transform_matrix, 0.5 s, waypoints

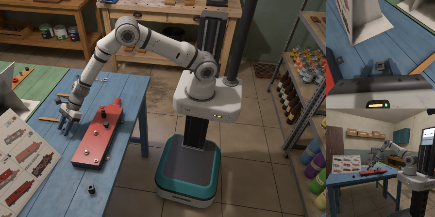R 441 -607 34, 60 -28 -75, -42 -91 0, 44. Base. Camera 1042 67 898, -70 -19 -68, -27 96 1
matrix: 0.681 -0.420 0.600 0.441 -0.315 -0.908 -0.277 -0.607 0.661 -0.001 -0.751 0.034; gripper: 0.044
base: 0.000 0.000 0.000

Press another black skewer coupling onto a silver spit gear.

matrix: 0.676 -0.431 0.598 0.441 -0.325 -0.902 -0.283 -0.607 0.662 -0.003 -0.750 0.034; gripper: 0.009
